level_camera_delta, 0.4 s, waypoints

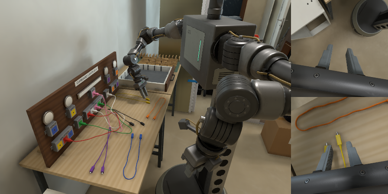R -2 692 1259, 38 91 -18, -44 0 -90, 32. L 145 471 397, -12 97 23, 87 0 49, 32. Base. Camera 1572, 0 49 87, 100 0 0

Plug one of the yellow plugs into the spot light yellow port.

R516543494500498501500 L500500500500500500500 B500500500
